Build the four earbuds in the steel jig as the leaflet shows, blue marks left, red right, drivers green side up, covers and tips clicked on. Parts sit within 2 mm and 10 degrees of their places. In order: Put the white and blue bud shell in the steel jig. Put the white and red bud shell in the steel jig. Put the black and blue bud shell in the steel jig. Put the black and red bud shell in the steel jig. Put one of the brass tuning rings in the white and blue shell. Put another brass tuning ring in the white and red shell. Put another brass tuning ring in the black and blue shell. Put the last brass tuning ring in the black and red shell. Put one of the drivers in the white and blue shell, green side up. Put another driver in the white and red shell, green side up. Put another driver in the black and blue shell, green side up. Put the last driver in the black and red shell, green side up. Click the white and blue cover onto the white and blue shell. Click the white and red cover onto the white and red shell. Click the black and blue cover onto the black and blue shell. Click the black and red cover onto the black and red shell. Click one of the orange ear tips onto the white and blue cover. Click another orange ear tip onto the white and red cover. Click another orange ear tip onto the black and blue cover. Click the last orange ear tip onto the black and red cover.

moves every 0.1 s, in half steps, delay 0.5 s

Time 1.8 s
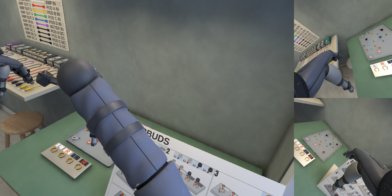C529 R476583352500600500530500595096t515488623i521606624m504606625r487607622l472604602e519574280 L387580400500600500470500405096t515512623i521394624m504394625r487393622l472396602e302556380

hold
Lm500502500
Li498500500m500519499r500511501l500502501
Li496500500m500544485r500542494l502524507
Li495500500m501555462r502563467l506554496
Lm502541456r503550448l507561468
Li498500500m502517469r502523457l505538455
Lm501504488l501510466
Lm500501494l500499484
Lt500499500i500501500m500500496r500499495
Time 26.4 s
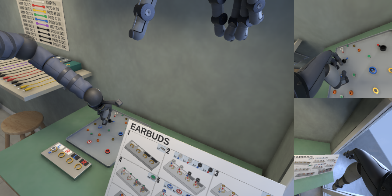C529 R512507306500600500593500537096t515488623i521606624m504606625r487607622l472604602e501490223 L459642444500600499500499400009t518470607i518436608m506457574r490460566l478461559e392551421

L504512518503492501500
L501508506
L499504503
hold
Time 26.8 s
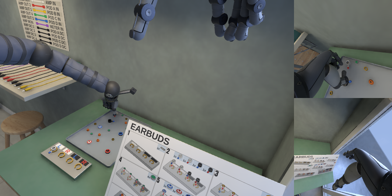C529 R513507306500600500593500537096t515488623i521606624m504606625r487607622l472604602e501490223 L463644461500600499530499405009t518470607i518436608m506457574r490460566l478461559e402554419

L500500500500500500500
hold
hold
L501508497
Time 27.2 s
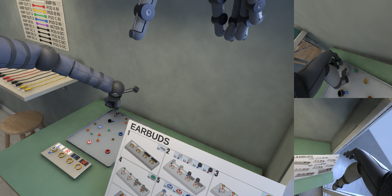C529 R513507306500600500593500537096t515488623i521606624m504606625r487607622l472604602e501490223 L464646467500600500537500407009t518470607i518436608m506457574r490460566l478461559e408557417

L501516497
L499520498
L498516501
L500510500
hold
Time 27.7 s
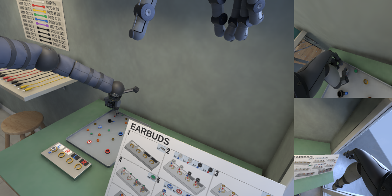C529 R512507306500600500593500537096t515488623i521606624m504606625r487607622l472604602e501490223 L464647467500600500537500407009t518470607i518436608m506457574r490460566l478461559e408558416

hold
hold
Lt500495500i501505501
hold
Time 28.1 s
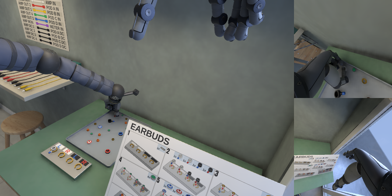C529 R512507306500600500593500537096t515488623i521606624m504606625r487607622l472604602e501490223 L464650466500600500537500407009t518470607i518436608m506457574r490460566l478461559e410560415

Li501505500
Lt500501499i500501499
Lt500500498i500502498m500500498r500500498l501500499
L500502500m500500497r500500497l501499498
Lt500498499i500502499m500500497l501500497
Lm500500497r500500497l500500498
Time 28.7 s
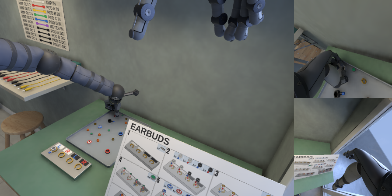C529 R512507306500600500593500537096t515488623i521606624m504606625r487607622l472604602e501490223 L464650466500600500537500407005t518468607i518439609m506457574r490460566l478461559e410560415

Lm500500497r500499498l500499498
hold
hold
R500500500
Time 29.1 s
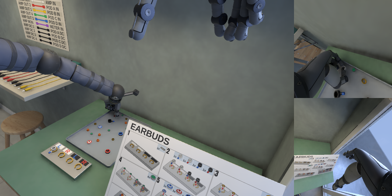C529 R512507306500600500593500537096t515488623i521606624m504606625r487607622l472604602e501490223 L464650466500600500537500407005t517468606i518440608m506457572r490460564l479461558e410560415

hold
hold
L500486500
L498470496
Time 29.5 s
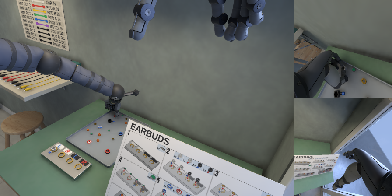C529 R512507306500600500593500537096t515488623i521606624m504606625r487607622l472604602e501490223 L464650466500600500537500407004t517467606i518439608m506457569r490459561l479460555e410560415

L492456486
L482452469500502500500
L469462441500506500500e441462524
L457478418500508500500
L450490408500510500500
L449498407498510501500
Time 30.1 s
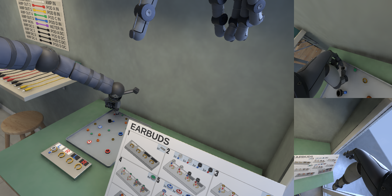C529 R513507306500600500593500537096t515488623i521606624m504606625r487607622l472604602e501490223 L464646466500600500537500407004t517467606i518439608m506457569r490459561l479460555e408558416

L451500406498510501500
L451500406498512501500
L451500406498512501500
L449500407498512501500
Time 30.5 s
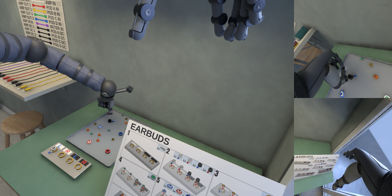C529 R512507306500600500593500537096t515488623i521606624m504606625r487607622l472604602e501490223 L456639452500600501533500406004t517467606i518439608m507457569r490459561l479460555e397551421

L450500408500512500500e482498499
L452500408500512500500e489498500
L454498407498510501500
L452500408498510501500
